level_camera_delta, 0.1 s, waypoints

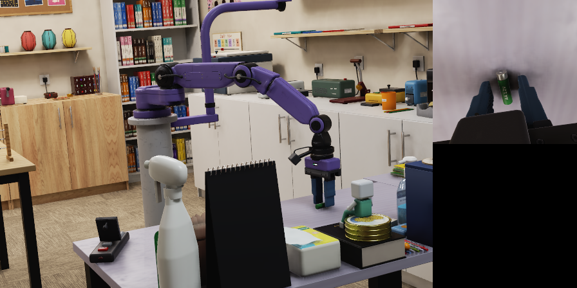R 267 484 1877, 0 100 0, 56 0 -83, 36. Camera 504, -1 16 99, 100 7 0

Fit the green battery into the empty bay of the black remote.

R500504500
